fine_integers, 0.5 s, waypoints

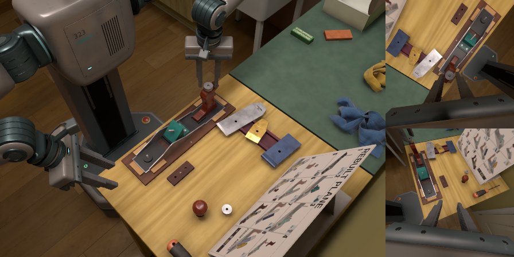R 480 -246 193, 25 44 -86, 87 -50 0, 46. L 422 165 158, 0 0 -100, -73 -69 0, 37. Base. Camera 906 -346 959, -41 37 -83, 70 71 -3
48018,-24560,19328,-24254,-14066,-6532,4639,42197,16473,15848,-28840,12457,5,3706,0,0,0

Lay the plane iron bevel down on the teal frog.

53053,-24510,19492,-24265,-14065,-6538,4639,45540,18485,18642,-27329,17296,-1325,3706,2,-5,-2
